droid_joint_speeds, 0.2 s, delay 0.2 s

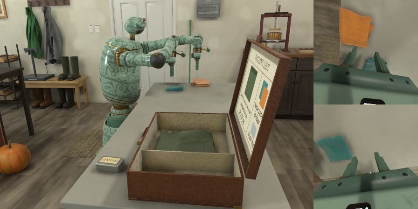R joints 105 39 -74 122 146 -130 -49, 428 -143 157, 0 0 -100, 0 -100 0, 50. L joints 115 19 -94 72 -118 114 14, 604 106 152, 0 1 -100, -2 -100 -1, 50. Torso joints 208. Base. Camera 592 -2004 546, -14 94 -31, 99 14 -4

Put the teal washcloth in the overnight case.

[0.00, -0.01, 0.00, 0.00, 0.00, 0.00, 0.01, 0.55, 0.00, 0.01, 0.00, 0.01, 0.00, 0.00, 0.00, 0.55, 0.000, 0.000, 0.103, 0.00]
